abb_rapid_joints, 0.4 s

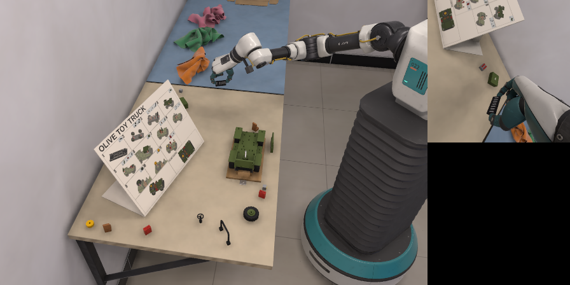R joints 15 59 96 28 -78 23, 463 -605 934, -12 -28 -95, 91 -41 1, 27, tips 15 18 124, 15 74 125, 6 46 63, -10 43 56, -22 42 51. Torso joints 310. Base. Camera 1227 497 1877, -39 -60 -70, -83 56 -1
MoveAbsJ [14.8,58.6,96.0,28.0,-78.1,23.1], vmax, fine, tool0;
g_MoveTo 26.7;
Set_thumb [14.9,17.9,124.3];
Set_index [15.5,73.5,125.2];
Set_middle [6.2,45.5,62.6];
Set_ring [-10.4,43.3,55.5];
Set_little [-22.0,42.1,50.6];
Set_torso [309.6];
Set_base [0.0,0.0,0.0];

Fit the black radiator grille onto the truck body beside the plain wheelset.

MoveAbsJ [25.5,34.2,102.4,1.7,-98.6,22.1], vmax, fine, tool0;
g_MoveTo 11.4;
Set_thumb [16.1,32.6,122.0];
Set_index [17.1,58.6,122.2];
Set_middle [6.2,44.7,63.3];
Set_ring [-10.6,43.6,55.3];
Set_little [-21.6,42.1,50.6];
Set_base [-0.1,0.1,0.0];
